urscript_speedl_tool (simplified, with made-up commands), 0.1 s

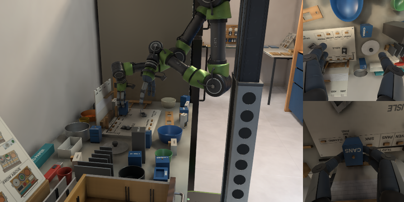R -181 542 1551, 0 100 -2, -15 -2 -99, 34, tips 0 -26 145, 12 25 146, -12 25 146. L -26 407 1258, -12 99 2, -33 -2 -94, 126, tips 0 72 145, 12 -71 146, -12 -71 146. Base. Camera 640, 0 32 95, 100 0 0

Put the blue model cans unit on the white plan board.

right: speedl(in_tool([0.001, 0.004, 0.011, -0.01, -0.04, 0.04]), a=5)
right: rq_move(217)
right: set_thumb([0.000, 0.000, 0.000])
right: set_index([0.000, 0.000, 0.000])
right: set_middle([0.000, 0.000, 0.000])
left: speedl(in_tool([0.000, 0.000, 0.000, 0.00, 0.00, 0.00]), a=5)
left: rq_move(0)
left: set_thumb([0.000, 0.000, 0.000])
left: set_index([0.000, 0.000, 0.000])
left: set_middle([0.000, 0.000, 0.000])
set_base([0.000, 0.000, 0.00])
